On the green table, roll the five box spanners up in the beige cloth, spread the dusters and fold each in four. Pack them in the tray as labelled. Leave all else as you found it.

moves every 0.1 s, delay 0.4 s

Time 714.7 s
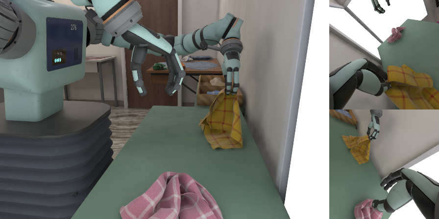C517 R494522360500600500596500527035t513516604i518563605m503563605e421475299 L546540428499600500497500600000t513464603i518452604m503451604e501512505

L509515499500497499500
L505514500500497500500
L504513500
L504514500499498499500
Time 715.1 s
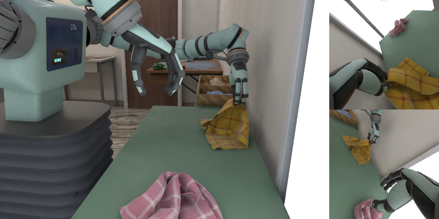C517 R494522360500600500596500527035t513516604i518563605m503563605e421475299 L552549427500600500490500600000t513464603i518452604m503451604e501514501

L504514500499497499500
L503512500
L502507501500499500500
L500502501
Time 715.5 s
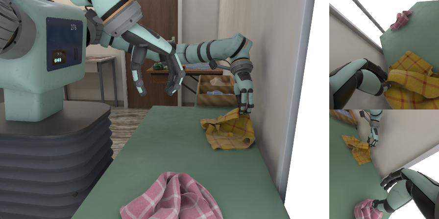C517 R494522360500600500596500527035t513516604i518563605m503563605e421475299 L555556426500600500487500599000t513464603i518452604m503451604e500517498

hold
hold
R502501504500498500500
R506504508500497500500 Lt501495498
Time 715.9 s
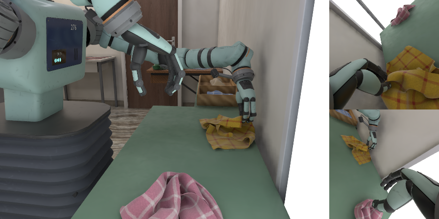C517 R494522360500600500596500527035t513516604i518563605m503563605e421475299 L556560426499600499485500599000t513464603i518452604m503451604e500519497

R507504509500497500500 L499498501t500498499i500503499m500501500
R507504509500497500500 L499498501501499499500t500505501i500499501m500498501
R507504508500497500500 Lt499511502i500493501m500494501
R507504508 L498498501500500500500t499509502i500495501m500496501
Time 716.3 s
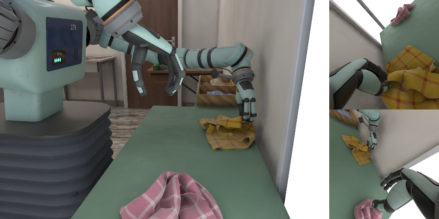C517 R495523361500600500596500529035t513516604i518563605m503563605e423477299 L556560426500600499485500599000t513464603i518452604m503451604e500519497

R506504509500498499500 Lt500511501i500491500m500493500
R507505510499496499500 L498496502t500503500i500498500m500499500
R512510515499495500500 L498490502t500507500i500494500m500494500
R518515521500494500500 L498484502500499500500t500502500i500499500m500498500
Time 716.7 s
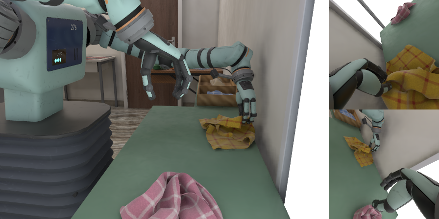C517 R499525364499600500594501533035t513516604i518563605m503563605e430481300 L556560426500600501484500599010t513471604i518449605m503448605e500519498

R520517524501493500500 L497482503500498500500t500506500i500495500m500495500
R519517524500492499500 L497481503t500502500i500498500m500498500
R519516524500492499500 L497480503500499500500t500505500i500495500m500496500
R519516524500493499500 L496482505500498500500t500503500i500497500
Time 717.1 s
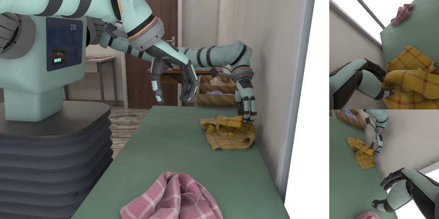C517 R504530370499600500592501539035t513516604i518563605m503563605e440489302 L556557427500600500484500599023t512479605i518442605m503442605e500518499

R519517525500493499500 L490490514500494500500
R520517525500492499500 L484499524500490500500
R520517526500492499500 L481502528499489500500
R519517526500493499500 L481502528499489500500
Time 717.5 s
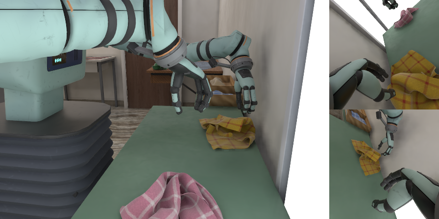C517 R514539382499600500586501551035t513516604i518563605m503563605e452499309 L555549428500600501481499598033t512483605i518438605m503438605e501514502

R519517526500493499500 L481503528500489501500
R519516524500493499500 L481504526500489501500
R516514519501494499500 L483508521500490501500
R512514515501496499500 L486513515500491501500
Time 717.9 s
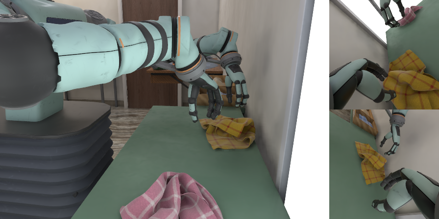C517 R522546391499600500580501560035t513516604i518563605m503563605e463507318 L548549438501600500467500594034t512484605i518437605m503437605e495516518

R511514513500497499500 L486515512500492500500
R511513513500496499500 L486515512500491500500
R510512513500496500500 L486515512500491501500
R509511512500497500500 L488513512501492500500
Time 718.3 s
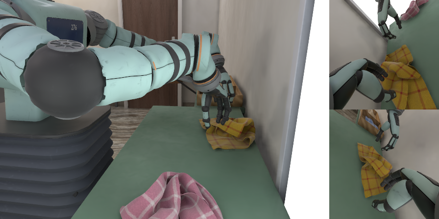C517 R530554401499600500574501567035t513516604i518563605m503563605e469513328 L541553448501600500452500588034t512484605i518437605m503437605e489518529

R505507507 L492507507500495500500
hold
L498499499
hold
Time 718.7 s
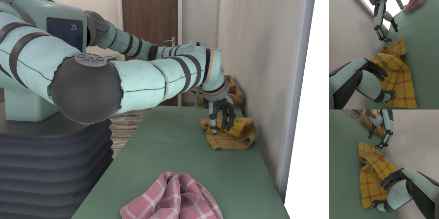C517 R536561408499600500570501572035t513516604i518563605m503563605e473516335 L535561454501600500439500580034t512484605i518437605m503437605e482521535

hold
R499498500
hold
L500499499
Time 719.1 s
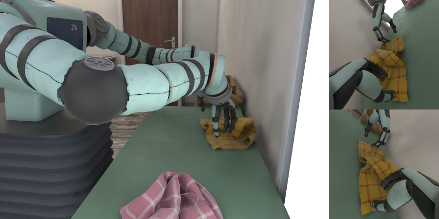C517 R536562408499600500570501572035t513516604i518563605m503563605e473517336 L534561455500600500438500579034t512484605i518437605m503437605e482521536

hold
hold
hold
R499503500 L499503500
R499508500 L499508499
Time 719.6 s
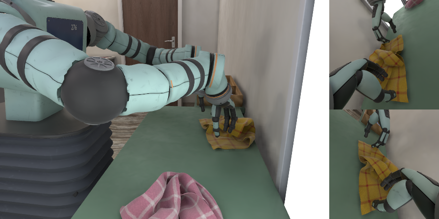C517 R537562408499600500570501572035t513516604i518563605m503563605e473517336 L534562455500600500438500579034t512484605i518437605m503437605e482521536

R500509500 L499510499
R500509500501499499500 L499509499
R499509500 L499509499
R499508499 L499509499
R499505499
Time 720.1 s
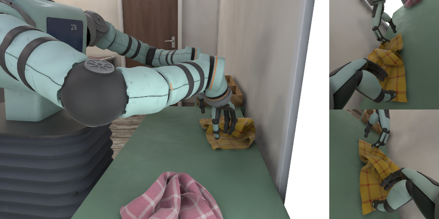C517 R537564408499600500570501572035t513516604i518563605m503563605e473519336 L534564454500600500438500579034t512484605i518437605m503437605e481523535

L499500500
hold
hold
hold
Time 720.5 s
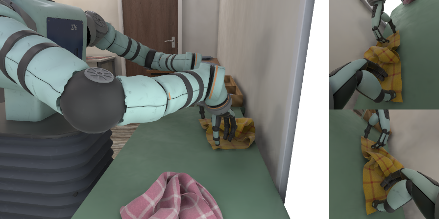C517 R537569408500600500569500572035t513516604i518563605m503563605e472521337 L535569454500600500438500579034t512484605i518437605m503437605e481525535

R499499500 L499499499
L499500499
R499500500
hold
Rt500500501 L499500500
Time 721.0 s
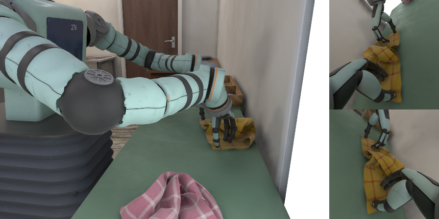C517 R537569408500600501569500572035t513516604i518563605m503563605e472521337 L535569454500600500438500579034t512484605i518437605m503437605e480526535

Rt500501500i500498500m500498500 Lt501499500
Rt501507500i500496500 Li500501500m500501500
R499501500t501515497i500491499m500495499 L499501499t501499500
Rt502520495i499489497m500494498 Lt501498500
Rt501514497i499491498m500494499 L499500500t501497500i500502500m500502500
R500499499t500504500i500497500 Lt501491499i500505499m500503499
Rt499497502i500501501 L499500499t502483496i500510498m500506498
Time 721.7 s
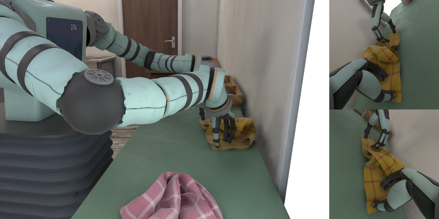C517 R537569409500600500569500572026t513521604i518559605m503561605e472521337 L535569454500600500438500579034t512484604i518438605m503438605e481526534

R499500500t499495502m500499501 Lt502479494i500513497m501507498
Rt500495502i500502501 Lt501488497i500507499
L499499500t500499500i500502500m500503500
Rt500496501 L499499500t499505502i500498501m500501501
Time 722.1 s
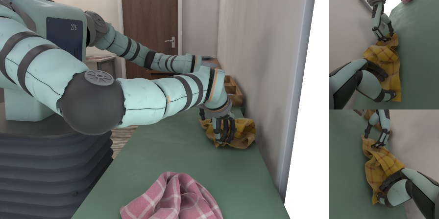C517 R537570409500600501569500572008t514533602i517551603m504555604e472521337 L535569454500600500438500579026t513480604i518441605m503440605e481526534

Rt500496501 L499500500t499506502i500498501
Lt499505502i500497501
Rt500496501 Lt499505502
Ri500501501 Li500497501m500499501
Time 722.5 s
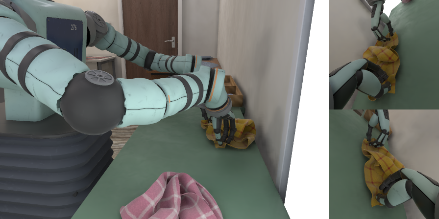C517 R537569409500600501569499572011t513530603i517553604m504554604e472521337 L534570454500600500438500579005t514466601i518450603m504446603e480526534

Rt500495501i500502501m500501501 Lt500505501i500497501m500498501
Rt500493502i501504501m500503501 L500501499t500507502i500495501m500496501
Rt500492501i501506500m500504500 Lt500509502i500494501m500495501
Rm500504500 L499500500i500494501
Rt500492501i500504500 Lt500509501m500497501
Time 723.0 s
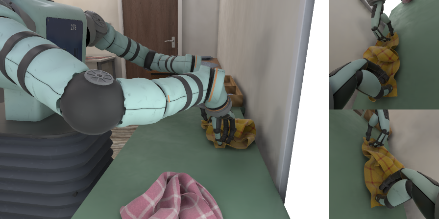C517 R537569409500600501569499572013t513528603i517553605m503555605e472521337 L534570454500600500438500579011t513471603i518448604m504446604e480526534

Rt499494501i500501501m500500501 Lt500506501i500498501m499499501
Rt499497501i500502501m500501501 Lt500506501
R500501500t500504500i500498500m500499500 Li500500501
R500501500t501511498i500494499m500497499 L500501500
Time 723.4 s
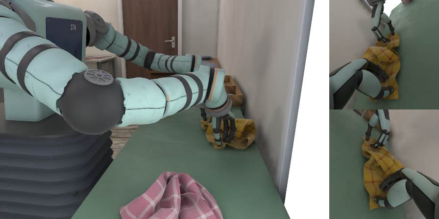C517 R537569409500600501569499572022t513524604i518558605m503558605e472521337 L535569454500600500438500579022t513476604i518442605m504442605e481526534

Rt501514497i499492498m500496499 Lt500499501i500502500m500502500
Rt501515495i499491497m500494498 Lt500493499i500505499m501503499
Rt501507497i500495498m500496499 L499501500t501487497i500509497m501505498
Rt500500501i500499500m500498500 Lt501486496i500509497m500505498
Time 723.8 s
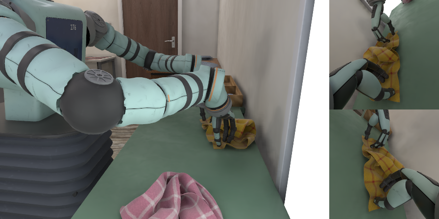C517 R537569409500600501569500572018t513526604i518556605m503557605e472521337 L535569454500600500438500579025t513480605i518442606m503442606e481526534

Rt499494502i500503501m500501501 L499500499t500494498i500504499m500502499
R499500499t499494503i500503502 Lt500501501i500499501m500500501
Rt499495502 Lt499504502i500497501
Rt500496501i500503501m500501501 L499500500t499504502
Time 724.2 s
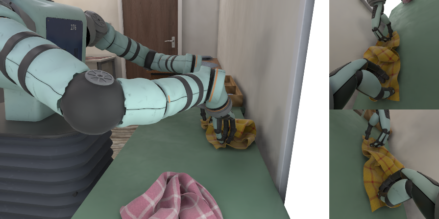C517 R537570409500600501569500572000t514538600i517549603m503552603e472521337 L535570454500600500438500579011t513472603i518450604m504446604e481526534

R499501500t500497501 Li500499501
Rt500497501i500503501
Rt500497501 Lt500503501m500501501
Rt500496501m500501501 Lm500501500
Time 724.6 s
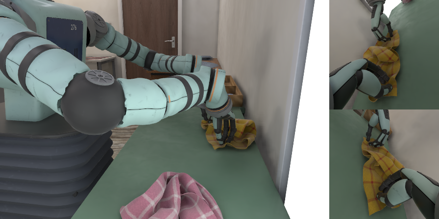C517 R537570409500600501569499572007t513533603i517550604m503553604e472521337 L535570454500600500438500579009t513470603i518450604m504447605e481526534

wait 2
Rt500501500i501500500m500499500 Lt500499500i500502500m500502500
R499501500t500506498i500497499m500498499 Lt500494498i500505498m500503499
Rt501511496i500494498m500496499 Lt501488496i500509497m500505498
R499500500 L500500500t501490497i500506498m500504499
Rt501506498 Li500505498
Ri500497499 Lt501492497i499506498
R499500499 Lm500502500
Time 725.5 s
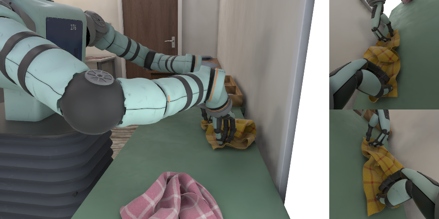C517 R537570409500600501569499572001t513536602i517548603m504551604e472521338 L535570454500600500438500579001t513466602i518454604m504451604e481526534

Rt501504499m500499500 L499500500t501491497
Ri500496499 Li500507498
Rm500499500 Lm500502499
Rm500499500 Lt501490496
R499501500t501504498i499496499 Li499508497
Rm500499500
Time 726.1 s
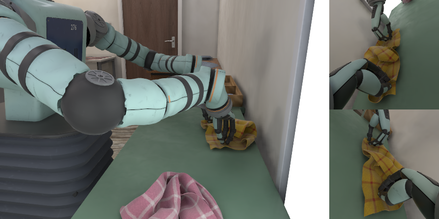C517 R537570409500600501569499572000t514539601i518547603m504548603e472521337 L535570454500600500438500579000t513466603i518455604m504454604e481526534

Rt501505498
Ri500496499
R499501499
Rm500499500
R499499499499501500500t501504499 L499501500
R499495499499503500500t501502499i500497499
R499490500500504500500t500501500i500497499m500501500
R499487500500504500500t500496501i500501500m500503501
R499489499499506500500t500488503i500506502m500507502
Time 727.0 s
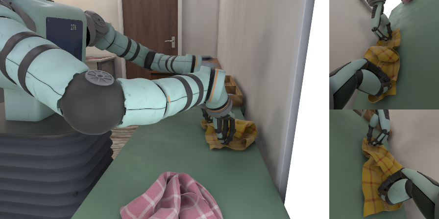C517 R537570409500600500570500572000t513539601i518547604m504547603e472521337 L535570454500600500438501579000t513466603i517455604m504454604e481526534

R499494499500509500500t500486503i500508502m500507502
R498497498501512499500i500506501m500505501
R498498498500514499500t500492501i500505500m500505500
R498498498500514499500m500503500
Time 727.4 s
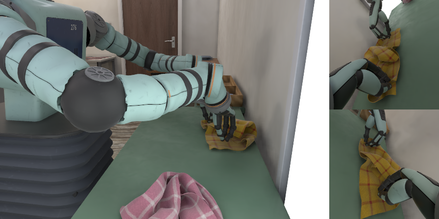C517 R537566409500600500574500568000t513537602i518548604m504549604e472519337 L535570454500600500438500579000t513466603i517455604m504454604e481526534

R499498498501513499500t500494500i500505500m500505500
R499498498500513499500t500497500i500503500m500503500
R498498498500513499500t500495500i500505500m500505500
R498498498500513499500t500497500i500503500m500503500
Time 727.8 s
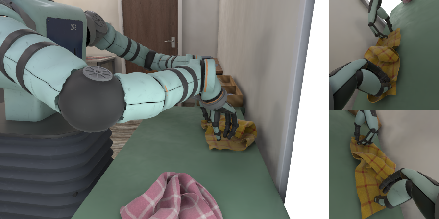C517 R537565408501600500585499552020t513523605i518556605m503556605e472520336 L535570454500600500438500579000t513466603i517455604m504454604e481526534

R499498498500513499500t500495500i500505500m500505500
R499498499500511499500m500503500
hold
R499499499500501500500
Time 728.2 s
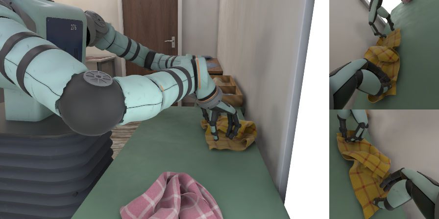C517 R537565407503600500594497534030t513519605i518561605m503561605e471522337 L535570454500600500438501579000t513466603i517455604m504454604e481526534

hold
hold
R499501500500503500500
R500504500500505500500
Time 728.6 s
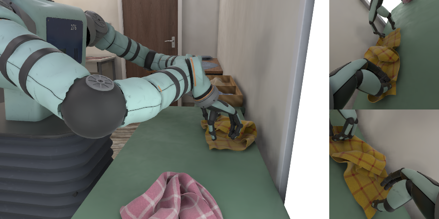C517 R537564407504600500597496522037t513515605i518565605m503564605e471523338 L535570454500600500438501579000t513466603i517455604m504454604e481526534

R500506500500505500500
R499506500500506500500
R499505500500506500500
R499504499500505500500
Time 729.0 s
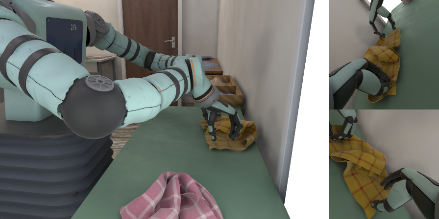C517 R537565406503600500598497519038t513515605i518565605m503564605e471524339 L535570454500600500438501579000t513466603i517455604m504454604e481526534

R499502499500503499500
hold
hold
R500499500t500499500
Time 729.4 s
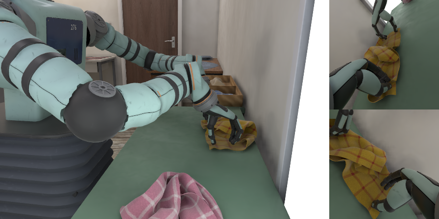C517 R537568406503600500599497510038t513515605i518565605m503564605e471526341 L535570454500600500438501579000t513466603i517455604m504454604e481526534

R500500500
R499500500
R499501500
hold
hold
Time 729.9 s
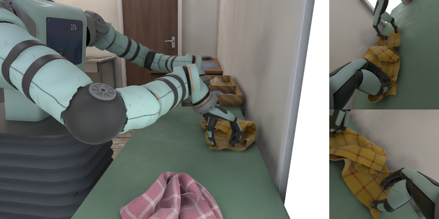C517 R537569406504600500600496509038t513514605i518565605m503564605e471527341 L535570454500600500438501579000t513466603i517455604m504454604e481526534

Rt501501500i500499500m500499500
Rt501505499i500496499m500498499
Rt500502500i500498500m500498500
Rt501505500i500497500m500498500
R500501500t501513498i499493499m500496499
Rt500502500i500498500m500499500
Rm500499500
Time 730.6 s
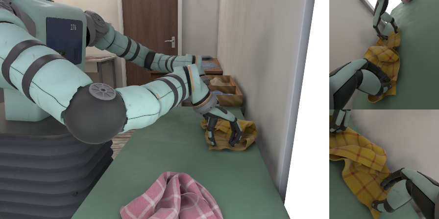C517 R537569406504600500600496509034t512516604i518562605m503563605e471527341 L535570454500600500438501579000t513466603i517455604m504454604e481526534

hold
Rt500498501i500499500m500498500
R500501499t500504500i500496500
Rt501511497i499491498m500496499
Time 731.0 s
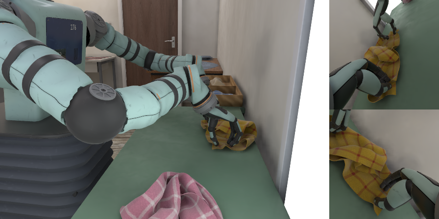C517 R537569407504600500600496509026t513522604i518559605m503561605e471527341 L535570454500600500438501579000t513466603i517455604m504454604e481526534

Rt501516496i499489497m500495499
Rt501511497
Rt500504500i500497500
R499500500t500498501i500501501
R499501500t500496502m500500501
